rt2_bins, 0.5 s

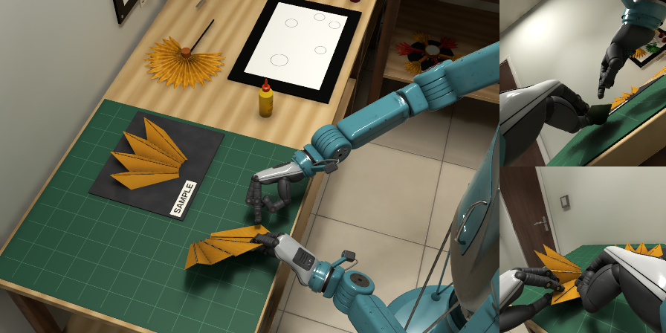R 539 73 63, 3 82 -57, 97 11 21, 0, tips 21 44 80, 17 48 125, 6 43 74. L 524 130 45, 83 -16 -53, -53 3 -85, 0, tips 15 -40 124, 25 -50 125, 8 -52 124. Base. Camera 316 756 1196, 20 -57 -80, -95 -32 -1

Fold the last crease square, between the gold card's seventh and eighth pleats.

0 126 128 122 128 128 128 255 128 128 128 128 128 128 128 128 128 128 127 128 128 128 128 255 128 128 128 128 128 128 128 128 128 128 128 128
